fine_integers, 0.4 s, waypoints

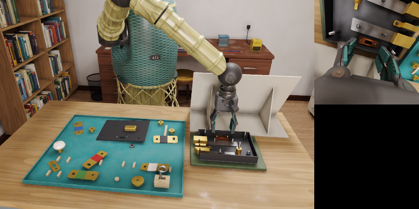R 712 162 66, 0 0 -100, -35 -94 -1, 64. Base. Camera 1492 -305 641, -85 21 -48, 24 97 0
71242,16196,6609,-30885,5500,-63,6430,0,0,0

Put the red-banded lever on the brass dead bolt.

71286,11021,9984,-31173,3966,-28,10428,-4,0,-5
